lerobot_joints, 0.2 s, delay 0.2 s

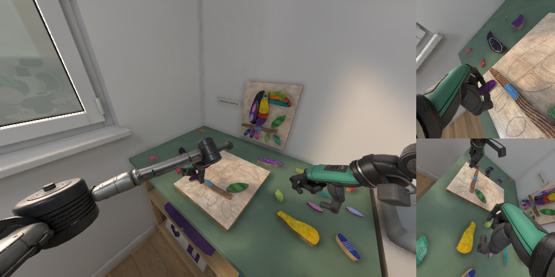R joints 0 85 14 126 92 -60 -5, 434 -270 948, -1 0 -100, 77 64 0, 25, tips 16 20 106, 17 75 108, 6 43 74, -10 40 66, -21 39 60. L joints 79 20 -75 88 34 -104 97, 583 70 871, -1 1 -100, -76 -65 0, 11, tips 17 -29 106, 18 -64 108, 6 -44 65, -10 -41 58, -22 -41 52. Torso joints 213. Base. Camera 168 2 1288, 87 4 -48, 4 -100 -1
{"right_j1.pos": 0.1, "right_j2.pos": 84.7, "right_j3.pos": 14.1, "right_j4.pos": 126.5, "right_j5.pos": 92.2, "right_j6.pos": -60.2, "right_j7.pos": -5.3, "right_grip.pos": 26, "right_thumb_x.pos": 16.1, "right_thumb_y.pos": 19.5, "right_thumb_z.pos": 106.4, "right_index_x.pos": 16.6, "right_index_y.pos": 74.7, "right_index_z.pos": 107.9, "right_middle_x.pos": 6.2, "right_middle_y.pos": 43.4, "right_middle_z.pos": 74.0, "right_ring_x.pos": -9.8, "right_ring_y.pos": 40.1, "right_ring_z.pos": 66.4, "right_little_x.pos": -21.2, "right_little_y.pos": 38.9, "right_little_z.pos": 59.6, "left_j1.pos": 79.4, "left_j2.pos": 20.2, "left_j3.pos": -75.1, "left_j4.pos": 87.7, "left_j5.pos": 34.1, "left_j6.pos": -104.4, "left_j7.pos": 97.2, "left_grip.pos": 11, "left_thumb_x.pos": 17.4, "left_thumb_y.pos": -28.6, "left_thumb_z.pos": 106.5, "left_index_x.pos": 17.5, "left_index_y.pos": -64.1, "left_index_z.pos": 107.9, "left_middle_x.pos": 6.3, "left_middle_y.pos": -44.2, "left_middle_z.pos": 64.8, "left_ring_x.pos": -10.3, "left_ring_y.pos": -41.5, "left_ring_z.pos": 57.6, "left_little_x.pos": -21.8, "left_little_y.pos": -41.3, "left_little_z.pos": 52.1, "t1.pos": 212.7, "forward.pos": 0.0, "left.pos": 0.0, "turn_left.pos": 0.0}

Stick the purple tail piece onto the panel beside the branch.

{"right_j1.pos": 0.0, "right_j2.pos": 84.5, "right_j3.pos": 14.3, "right_j4.pos": 126.5, "right_j5.pos": 92.1, "right_j6.pos": -60.3, "right_j7.pos": -5.3, "right_grip.pos": 26, "right_thumb_x.pos": 16.2, "right_thumb_y.pos": 20.3, "right_thumb_z.pos": 106.6, "right_index_x.pos": 16.5, "right_index_y.pos": 75.0, "right_index_z.pos": 107.7, "right_middle_x.pos": 5.7, "right_middle_y.pos": 44.1, "right_middle_z.pos": 74.6, "right_ring_x.pos": -9.9, "right_ring_y.pos": 40.2, "right_ring_z.pos": 65.9, "right_little_x.pos": -20.7, "right_little_y.pos": 38.8, "right_little_z.pos": 59.2, "left_j1.pos": 79.4, "left_j2.pos": 20.1, "left_j3.pos": -75.1, "left_j4.pos": 87.7, "left_j5.pos": 34.1, "left_j6.pos": -104.5, "left_j7.pos": 97.2, "left_grip.pos": 7, "left_thumb_x.pos": 17.4, "left_thumb_y.pos": -29.7, "left_thumb_z.pos": 105.5, "left_index_x.pos": 18.5, "left_index_y.pos": -59.1, "left_index_z.pos": 104.9, "left_middle_x.pos": 6.3, "left_middle_y.pos": -43.7, "left_middle_z.pos": 65.1, "left_ring_x.pos": -10.3, "left_ring_y.pos": -42.5, "left_ring_z.pos": 57.6, "left_little_x.pos": -21.4, "left_little_y.pos": -41.3, "left_little_z.pos": 52.0, "t1.pos": 212.8, "forward.pos": -1.0, "left.pos": -8.0, "turn_left.pos": 1.4}
